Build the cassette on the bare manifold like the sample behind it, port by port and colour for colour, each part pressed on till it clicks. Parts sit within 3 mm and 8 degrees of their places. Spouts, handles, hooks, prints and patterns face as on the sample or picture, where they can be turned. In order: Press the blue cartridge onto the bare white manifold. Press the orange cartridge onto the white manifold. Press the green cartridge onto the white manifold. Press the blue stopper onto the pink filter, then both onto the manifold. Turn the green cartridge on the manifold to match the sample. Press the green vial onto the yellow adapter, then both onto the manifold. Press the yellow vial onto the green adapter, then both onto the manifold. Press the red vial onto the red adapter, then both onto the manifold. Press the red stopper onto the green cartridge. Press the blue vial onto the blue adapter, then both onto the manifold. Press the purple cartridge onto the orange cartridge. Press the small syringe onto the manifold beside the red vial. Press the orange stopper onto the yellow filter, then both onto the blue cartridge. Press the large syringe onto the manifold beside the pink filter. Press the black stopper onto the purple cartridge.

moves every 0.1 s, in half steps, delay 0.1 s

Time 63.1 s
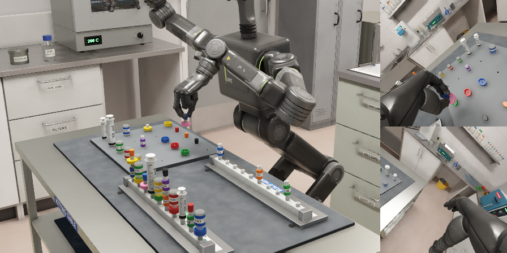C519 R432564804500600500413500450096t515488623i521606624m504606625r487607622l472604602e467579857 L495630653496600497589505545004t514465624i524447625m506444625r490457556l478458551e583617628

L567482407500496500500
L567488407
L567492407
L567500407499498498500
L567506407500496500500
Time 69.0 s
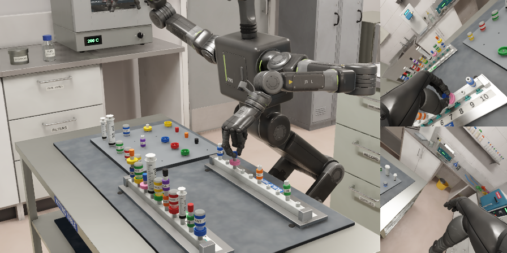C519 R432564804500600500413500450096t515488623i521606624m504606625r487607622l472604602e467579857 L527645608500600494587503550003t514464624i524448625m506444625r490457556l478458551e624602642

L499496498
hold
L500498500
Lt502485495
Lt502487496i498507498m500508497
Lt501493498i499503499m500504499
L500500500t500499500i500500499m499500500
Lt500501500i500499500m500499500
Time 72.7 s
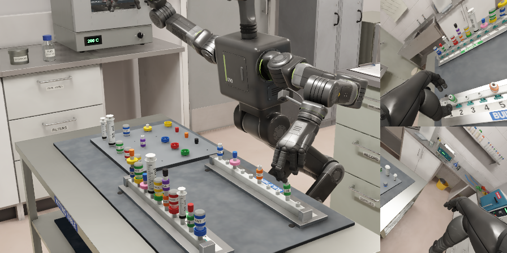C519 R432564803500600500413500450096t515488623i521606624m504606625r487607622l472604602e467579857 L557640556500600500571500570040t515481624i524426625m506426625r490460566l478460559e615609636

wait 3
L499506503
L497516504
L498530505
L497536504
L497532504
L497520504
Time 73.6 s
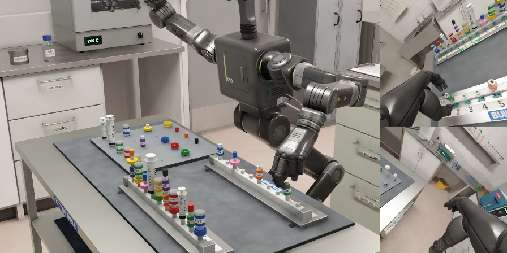C519 R432564803500600500413500450096t515488623i521606624m504606625r487607622l472604602e467579857 L556646557500600500572500570040t515481624i524426625m506426625r490460566l478460559e616608637

L499508503
hold
hold
L499498503
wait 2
Lt500496500i500504500m500505500
hold
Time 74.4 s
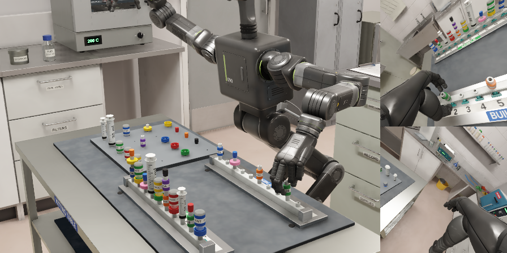C519 R432564803500600500413500450096t515488623i521606624m504606625r487607622l472604602e467579857 L556648557500600500572500570038t515480624i524427625m506427625r490460566l478460559e617608637

Lt500496500i500504500m500505500
Lt500497500i500504500m500505500
Lt500497500i500504500m500504500
Lt500497500i500504500m500505500
Lt500497500i500504500m500505500
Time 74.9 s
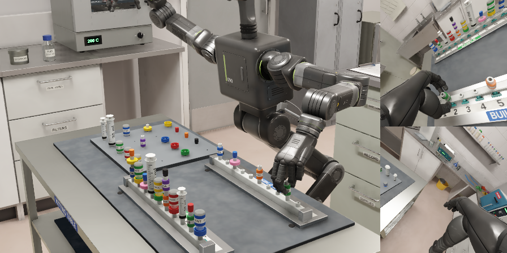C519 R432564803500600500413500450096t515488623i521606624m504606625r487607622l472604602e467579857 L556648557500600500571500570026t515475624i524433625m506435625r490460566l478460559e617608637

Lt500497500i500504500m500505500
Lt500497500i500504500m500505500
Lt500497500i500505500m500505500
Lt500496500i500505500m501500500
Lt500496500i500505500
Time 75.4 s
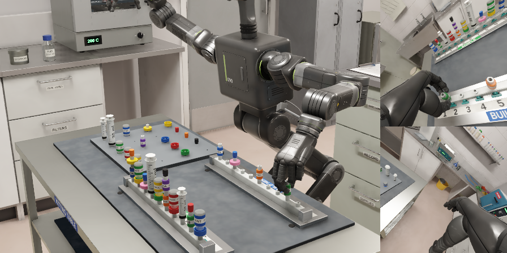C519 R432564803500600500413500450096t515488623i521606624m504606625r487607622l472604602e467579857 L556648557500600500571500570014t515470624i524441625m506441626r490460566l478460559e617608637

Lt500496500i500505500
Lt500499500i500501500m500502500
Lt500494498i499503498m499505498r500500499l501500499
Lt501487496i498506497m499508497r500500497l501500497
Lt502484495i498508497m499508496
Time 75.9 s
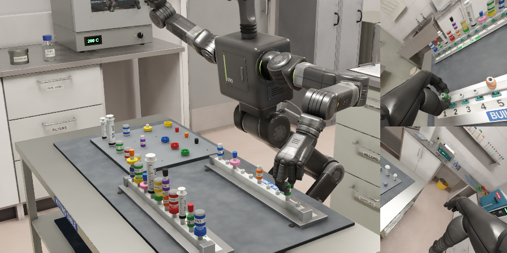C519 R432564803500600500413500450096t515488623i521606624m504606625r487607622l472604602e467579857 L556648557500600500571500570010t515468624i523443625m506442625r490460565l479460558e617608637

Lr500500497l501500497
Lt502484495m500508497r500500497
Lr500500497l500500498
Li499508497r500500497l500500498
hold
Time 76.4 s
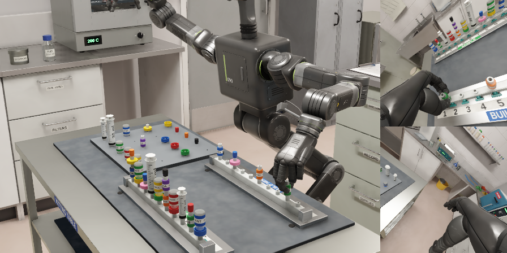C519 R432564803500600500413500450096t515488623i521606624m504606625r487607622l472604602e467579857 L556648557500600500572500570009t515467624i524443625m506442625r490460559l479460554e617608637

Lt501485495r500499497l500499498
hold
hold
L498498501500502500500m499509496r499499499l500499499
L498498501500508500500
L499498503500518500500
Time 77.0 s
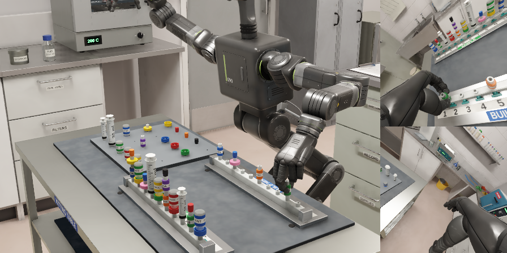C519 R432564803500600500413500450096t515488623i521606624m504606625r487607622l472604602e467579857 L556648557500600500573500568009t515467624i524443625m506442625r490459557l478459552e617608637

L501498502500526500500m500508496r500498499
L501498502500532500500
L499498503500536500500
L501496502500538500500
L501498502500538500500
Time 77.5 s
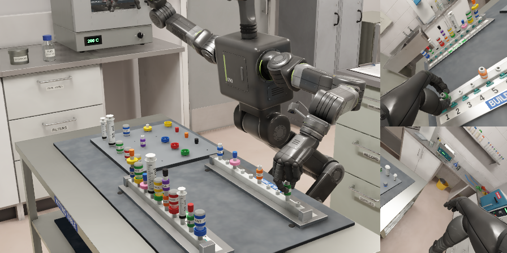C519 R432564803500600500413500450096t515488623i521606624m504606625r487607622l472604602e467579857 L556648557500600500589500545009t516467624i524443625m506442625r490457556l478458551e611611634

L501498502500538500500
L501498502499536498500
L499498503500530500500
L499498503500524500500
L501498502500518500500
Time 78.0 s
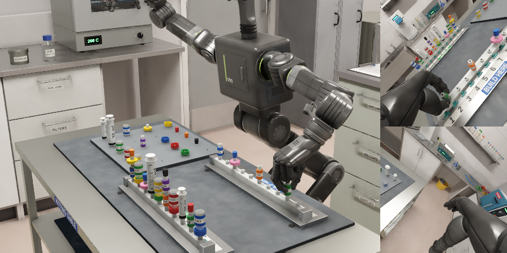C519 R432564803500600500413500450096t515488623i521606624m504606625r487607622l472604602e467579857 L557648557499600500598501520009t516467624i524443625m506442625r490457556l478458551e603614631

L499496503499512498500
hold
hold
hold
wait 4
L502498499500506500500
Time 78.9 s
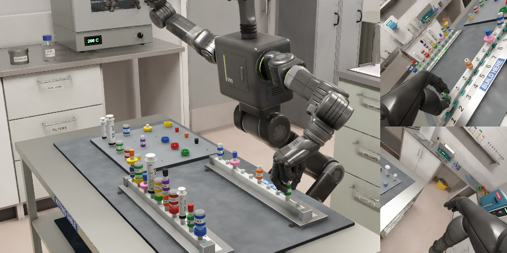C519 R432564803500600500413500450096t515488623i521606624m504606625r487607622l472604602e467579857 L557648557500600500599500513009t516467624i524443625m506442625r490457556l478458551e598614630

L502498499500510500500
L501500497500512500500
L501500497500512500500
L500498500500510500500
Lt499485495
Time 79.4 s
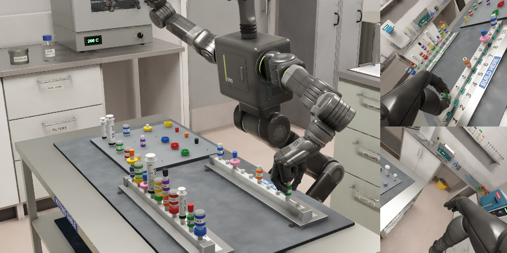C519 R432564803500600500413500450096t515488623i521606624m504606625r487607622l472604602e467579857 L557648557499600500600501504009t516467624i524443625m506442625r490457556l478458551e590611628

hold
hold
hold
hold
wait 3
L502500499
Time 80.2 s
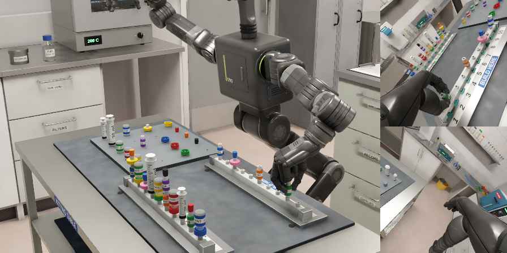C519 R432564803500600500413500450096t515488623i521606624m504606625r487607622l472604602e467579857 L557648557500600500600500503009t515467624i524443625m506442625r490457556l478458551e590611628

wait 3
Lt499489496i499505498m500506497
Lt500496499i500502499m500502499
Lt500501500i500499500m500499500
Lt500501500i500499500m500499500
Lt500502500i500498500m500498500
Lt500502500i500498500m500498500
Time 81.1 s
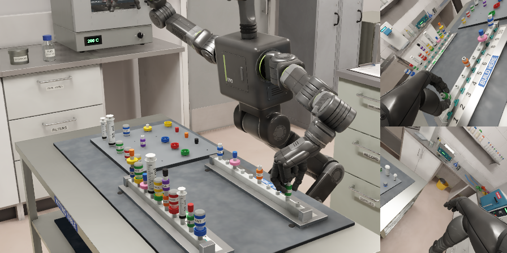C519 R432564803500600500413500450096t515488623i521606624m504606625r487607622l472604602e467579857 L557649556500600500600500503014t515469624i524441625m506440625r490457556l478458551e589610628

Lt500506500i500492500m500493500r500501501l500501501
Lt500511500i501485500m500488500r500503503l500502504
Lt500514500i499482500m500485500r500502506l500501503
Lt500509500i499489500m500490500l501502503
Lr500500503l501501504
Lr500500502
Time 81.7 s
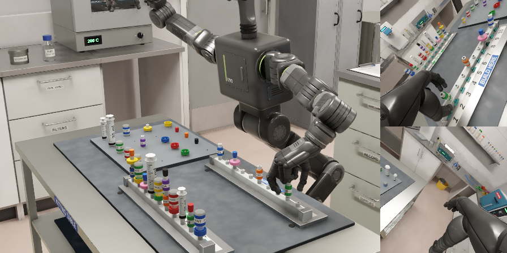C519 R432564803500600500413500450096t515488623i521606624m504606625r487607622l472604602e467579857 L557649556500600500600500503045t515483624i524423625m506424625r490460562l478461555e589610628

Lr500500502l500499503
Lr500500502l500500502
Lr500500502
Lr500500502
L499494503
L499484503
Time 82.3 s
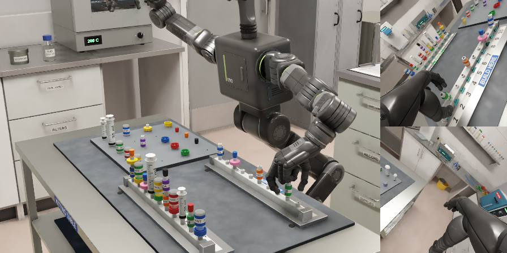C519 R432564803500600500413500450096t515488623i521606624m504606625r487607622l472604602e467579857 L557649556500600500600500503046t515484624i524423625m506423625r490460566l478461560e589610628

L501474502
L497460504
L491454509
L473462523
L458474537
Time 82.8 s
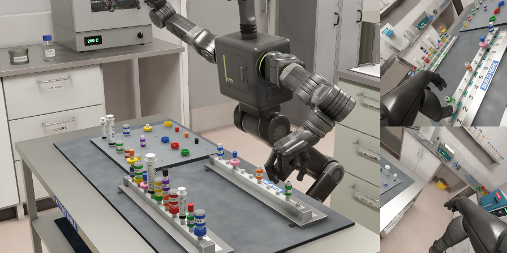C519 R432564803500600500413500450096t515488623i521606624m504606625r487607622l472604602e467579857 L555640558500600500600500503046t515484624i524423625m506423625r490460566l478461560e590609629

L441484555500498500500e569524512
L426486570e564514515
L415492579
L412492579
L413496576
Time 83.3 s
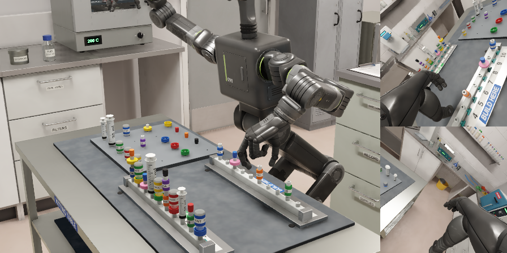C519 R432564803500600500413500450096t515488623i521606624m504606625r487607622l472604602e467579858 L536638574500600500600500504046t515484624i524423625m506423625r490460566l478461560e603613631

L413498576501498502500
L413500576
L413500576
L413500576
L413500576
